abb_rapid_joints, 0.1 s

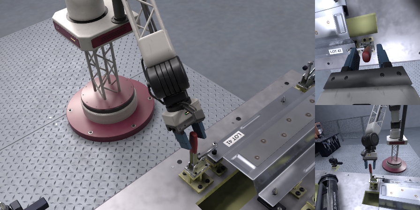R joints -74 35 21 74 21 23 -34, 300 1062 815, 0 49 -87, 100 0 0, 46. Camera 755 1534 1550, -44 -59 -68, -77 64 -7
MoveAbsJ [-73.9,35.3,20.8,74.2,20.8,23.0,-33.6], vmax, fine, tool0;
g_MoveTo 46.1;

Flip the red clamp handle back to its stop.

MoveAbsJ [-74.0,36.2,21.0,73.3,21.6,21.8,-34.4], vmax, fine, tool0;
